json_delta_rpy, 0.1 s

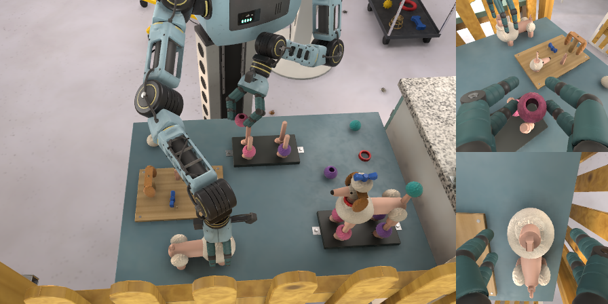R 593 -360 94, 0 0 -100, 94 -34 0, 99, tips 19 -58 131, 19 58 131, -19 58 131, -19 -58 131. L 319 -161 170, 45 -63 -63, -81 -58 1, 33, tips 19 24 131, 19 -25 131, -19 -26 131, -19 26 131. Base. Camera 916 -486 981, -51 25 -82, 43 90 0

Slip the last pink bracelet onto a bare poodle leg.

{"left": {"position": {"x": -0.8, "y": 4.2, "z": -6.5}, "rotation": {"roll": 0.0, "pitch": 0.1, "yaw": 0.3}, "ring": {"ring_x": 0.0, "ring_y": -1.0, "ring_z": 0.0}}}
